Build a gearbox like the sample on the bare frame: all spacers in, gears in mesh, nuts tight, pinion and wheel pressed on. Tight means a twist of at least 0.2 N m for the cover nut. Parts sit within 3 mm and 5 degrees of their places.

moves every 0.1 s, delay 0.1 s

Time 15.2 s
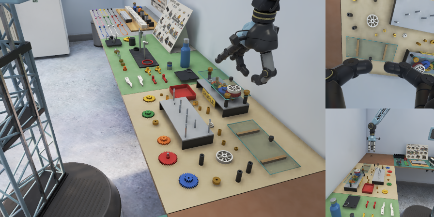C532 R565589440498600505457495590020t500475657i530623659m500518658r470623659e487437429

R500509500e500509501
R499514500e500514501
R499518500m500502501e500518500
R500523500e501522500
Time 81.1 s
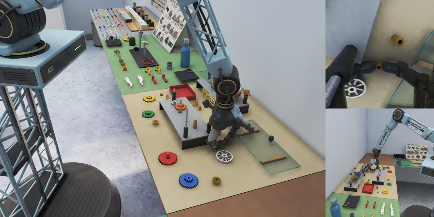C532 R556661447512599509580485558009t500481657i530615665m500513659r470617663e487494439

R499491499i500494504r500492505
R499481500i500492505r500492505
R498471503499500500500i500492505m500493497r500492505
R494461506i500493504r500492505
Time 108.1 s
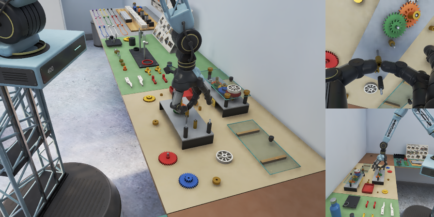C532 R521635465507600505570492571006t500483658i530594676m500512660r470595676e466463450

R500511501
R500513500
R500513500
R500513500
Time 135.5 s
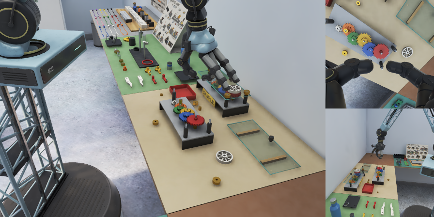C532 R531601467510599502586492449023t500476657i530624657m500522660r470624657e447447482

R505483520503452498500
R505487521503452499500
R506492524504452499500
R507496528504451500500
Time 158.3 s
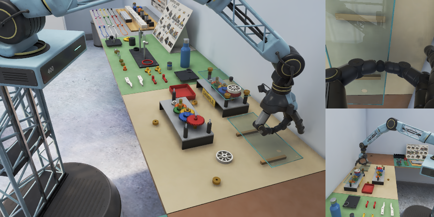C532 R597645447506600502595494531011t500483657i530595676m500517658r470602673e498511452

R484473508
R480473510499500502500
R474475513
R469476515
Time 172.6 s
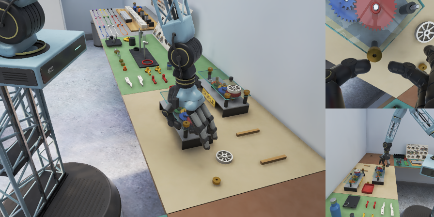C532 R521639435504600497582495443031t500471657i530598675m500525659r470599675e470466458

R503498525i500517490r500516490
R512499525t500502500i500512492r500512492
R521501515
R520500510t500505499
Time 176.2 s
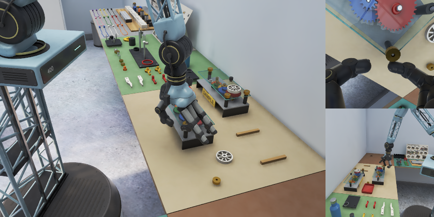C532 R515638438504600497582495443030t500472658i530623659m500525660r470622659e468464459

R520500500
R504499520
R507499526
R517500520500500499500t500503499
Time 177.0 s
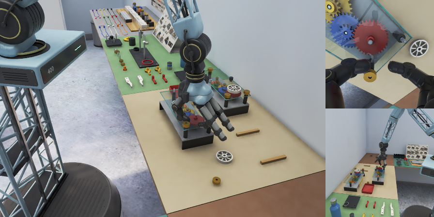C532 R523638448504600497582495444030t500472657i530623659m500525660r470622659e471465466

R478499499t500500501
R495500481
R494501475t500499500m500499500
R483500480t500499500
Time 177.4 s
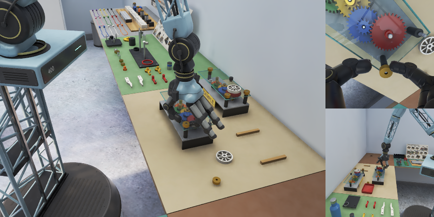C532 R517638444505600497583494444034t500473658i530623659m500530661r470622659e469464463

R476500488m500495499
R490500487m500494498
R521500477m500494498
R535500480m500498499
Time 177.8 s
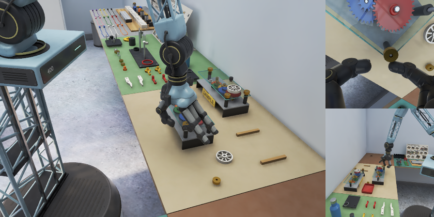C532 R515638438505600497582494444030t500472658i530623659m500525660r470622659e468464458

R521501501m500501500
R504499520
R506498526
R517500519
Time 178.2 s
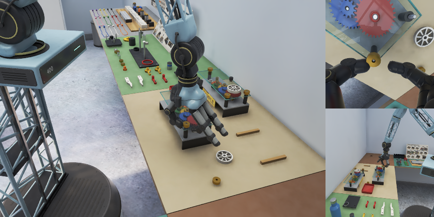C532 R521638441505600497583495444033t500469659i530623659m500526660r470622659e470465461

R524501511t500504498
R510500513t500505498
R479500523
R465499520
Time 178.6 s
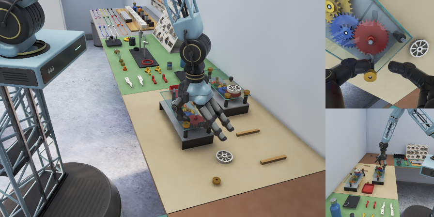C532 R523638448504600497582495444030t500472657i530623659m500526660r470622659e471466466

R479498499t500500501
R496500480
R494501475
R483500480t500499500
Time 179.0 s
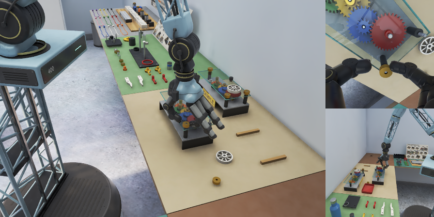C532 R517638444505600497583495444034t500473658i530623659m500530661r470622659e469464463

R476500488m500495499
R490500487m500493498
R521500477m500493498
R535500480m500498499
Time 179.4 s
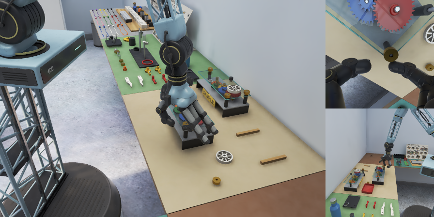C532 R515638438505600497582494444029t500472658i530623659m500525660r470622659e468463458

R521501500m500501500
R504499520
R507499526
R517500519t500503499
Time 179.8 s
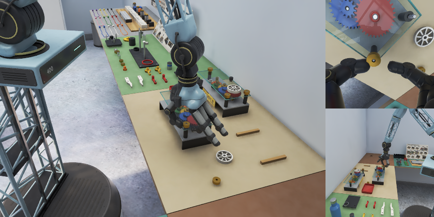C532 R521638441505600497583495444033t500469659i530623659m500525660r470622659e470465461

R524501511
R510499512t500505498
R479500523
R465499520
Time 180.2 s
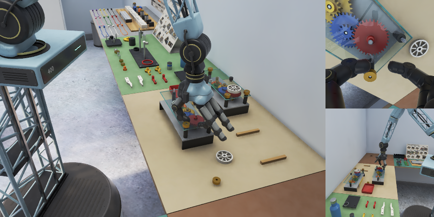C532 R523638447504600497582495443030t500472657i530623659m500525660r470622659e471465466

R479499499t500500501
R495500480t500499501
R494501474
R483500480
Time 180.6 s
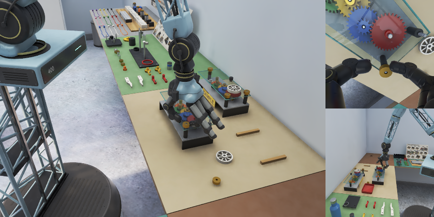C532 R517638444505600497583494444034t500473658i530623659m500530661r470622659e469464463

R476500488m500495499
R478500495m500494499
R487500499m500494499
Rm500498499
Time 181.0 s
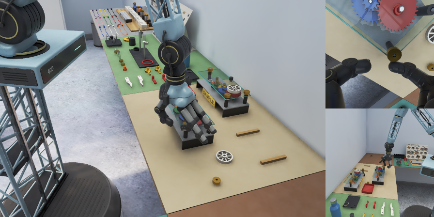C532 R510638441505600497582494444030t500472658i530623659m500525660r470622659e466462459

Rm500501500
hold
R504499497
R523500485
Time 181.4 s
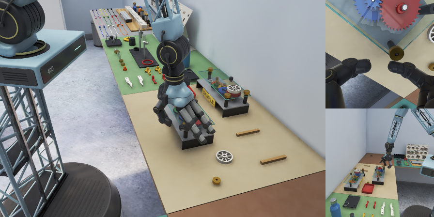C532 R510638441505600497582495444030t500472658i530623659m500526660r470622659e466462459

R540500476
R531501489
R511500511
R503499525
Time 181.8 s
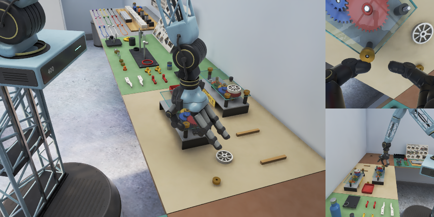C532 R520638436504600498582496444032t500471659i530623659m500526660r470622659e470465457

R512499525
R521500516t500503498
R520500510t500505498
R495500517
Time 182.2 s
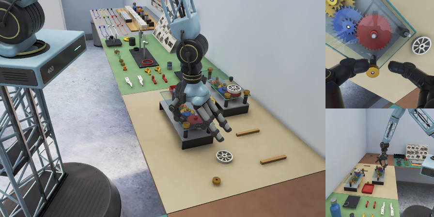C532 R526638444504600497582495444033t500470658i530623659m500526660r470622659e472467464

R468500524t500505498
R469499511t500501500
R488499488
R497501476t500499501
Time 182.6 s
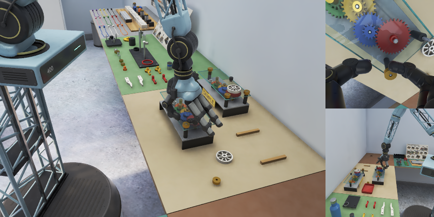C532 R518638448505600497583494444031t500473657i530623659m500527661r470622659e469464465

R488500476
R479499485m500496498
R480500489t500499500m500494498
R505501482m500493497
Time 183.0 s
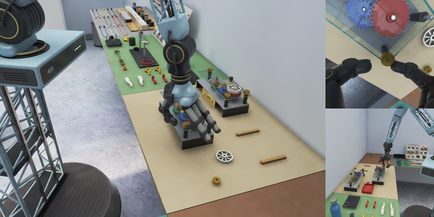C532 R512638441505600497582495444032t500473658i530623659m500528660r470622659e467462459

R532500475
R530500489m500499500
R511500512m500501501
R503499525
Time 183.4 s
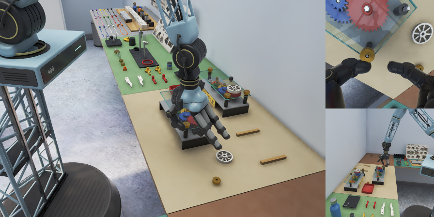C532 R520638436504600498582495444031t500471658i530623659m500525660r470622659e470465457

R512499524
R521501515t500503499
R520500510
R495500517t500505498
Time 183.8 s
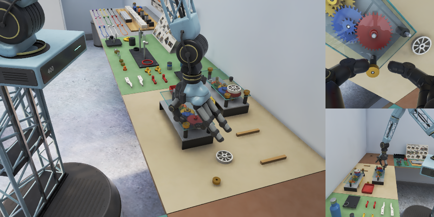C532 R526638444505600497582495444032t500470658i530623659m500525660r470622659e472467464

R468500524t500505499
R469499511t500501500
R488499488
R498501476
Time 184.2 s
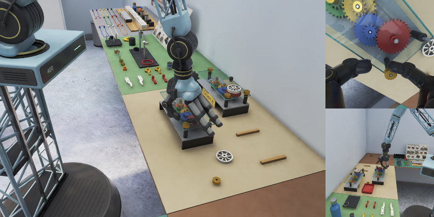C532 R518638449505600497583494444029t500473658i530623659m500525660r470622659e469464465

R488501475t500499500
R477500482
R477500490m500494498
R495500491m500494498
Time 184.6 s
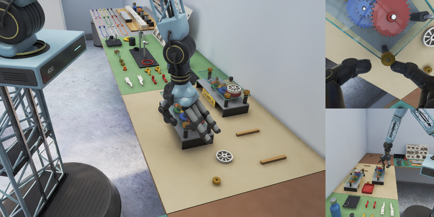C532 R512638441505600497582495444032t500472658i530623659m500528661r470622659e467462459

R515500490
R523500499m500499500
R519500511500498500500m500501500
R511500513499485499500
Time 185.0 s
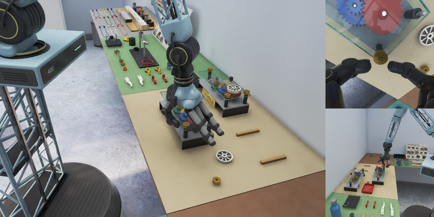C532 R518638441504600497583495444030t500472658i530623659m500525660r470622659e469464460

R505501505499474498500
R502501499499479499500
hold
hold
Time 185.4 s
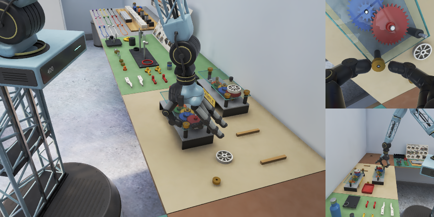C532 R520638442506600497594493467031t500472658i530623659m500526660r470622659e469464457

hold
hold
hold
hold
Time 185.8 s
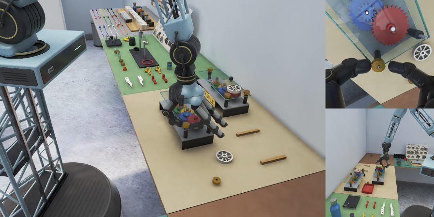C532 R520638442506600497594493467031t500472658i530623659m500526660r470622659e469464457

R499500500
hold
hold
hold
R500500500500502500500t500503500i500502498m500497500r500502498
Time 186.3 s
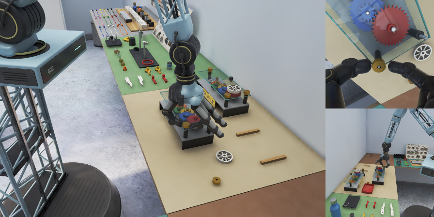C532 R519638442506600497594493467031t500472658i530623659m500526660r470622659e468464457

R500500500500503500500t500507500m500493500
Rt500510500m500490500
R500500500500501499500t500503498i500501499m500495497r500502498
Rt500508494i500498502m500486491r500499501
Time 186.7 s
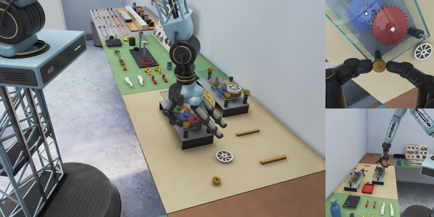C532 R519638442506600497593493464021t500476659i530622659m500521661r470621660e468464458

Rt500514490i500495504m500476484r500496503
Rt500516490i500492506m500475483r500493505
R501499499500504500500t500518491i500492506m500473484r500492506
R501499499500523500500i500495504r500492506
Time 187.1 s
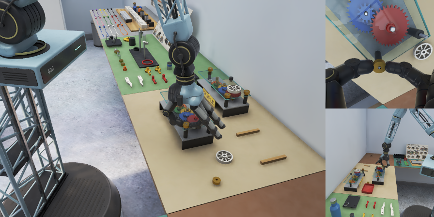C532 R519639442507600497593492464019t500477656i530613667m500519658r470615665e469464458

R500498499500545500500t500518491i500498501r500492505
R500499500500557500500r500493505
R500499499500560500500
R500499499500559500500i500496503r500495503
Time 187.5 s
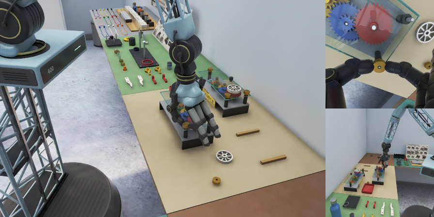C532 R519639442504600494555493417018t500478657i530608670m500519659r470607671e471466472

R501499500500559500500i500494504r500501499
R501499500499558500500i500496503
R500499499499557500500i500501499r500500499
R500499500499557500500r500497502
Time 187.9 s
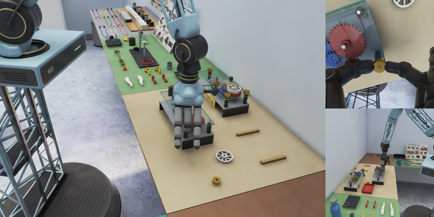C532 R519639442498600494477493403018t500478657i530604673m500519659r470607671e475472488

R500499500500557500500i500503498r500495503
R498500501500555500500r500495503
R497500502500554500500m500473483r500498501
R497500504500540500500
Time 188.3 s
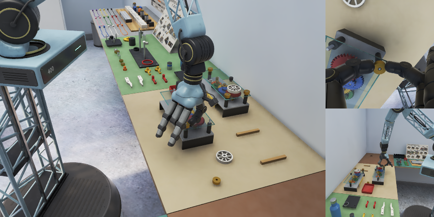C532 R520638441495600496415494448016t500479656i530605672m500519659r470601674e478478498

R497500505500520500500r500499500
R497500508
hold
Rr500497501
